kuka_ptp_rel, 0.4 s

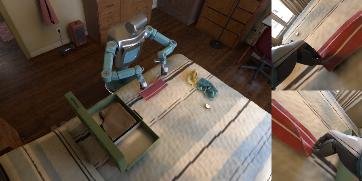R joints 87 46 -72 117 54 -87 63, 544 -174 97, -20 -1 -98, 98 6 -20, 0, tips 15 43 123, 22 56 124, 5 46 125. L joints 82 38 -69 120 45 -95 71, 537 127 97, -13 0 -99, -99 2 13, 0, tips 13 -38 126, 22 -53 126, 3 -52 126. Torso joints 115. Base. Camera 1247 -972 1409, -43 44 -79, 64 76 7

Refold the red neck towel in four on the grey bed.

R: PTP_REL {A1 -0.05, A2 -4.21, A3 -0.34, A4 -10.36, A5 1.77, A6 1.68, A7 -5.01}
R: GRIP(0.4)
L: PTP_REL {A1 -0.39, A2 -2.11, A3 -0.15, A4 -8.38, A5 -0.12, A6 3.71, A7 -3.83}
